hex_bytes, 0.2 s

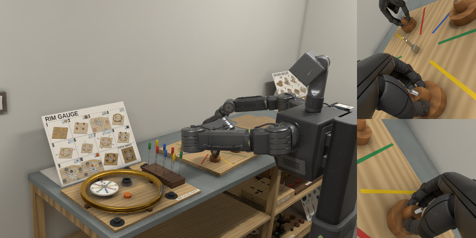R 206 731 1989, -2 100 -1, -97 -2 25, 16, tips 12 25 104, 21 53 105, 5 54 105, -8 36 47, -18 35 43. L 227 731 1733, -1 100 1, 27 1 -96, 16, tips 12 -24 104, 20 -53 105, 5 -53 105, -9 -36 47, -18 -35 42. Base. Camera 787, 2 31 95, 100 -7 0

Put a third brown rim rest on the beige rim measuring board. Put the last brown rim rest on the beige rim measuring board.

800800800800800800FB77F478283180B8488167F7837810800800800800800800800800800800800800FAA7F18768328017C780C8007C181C800800800800800800800800800
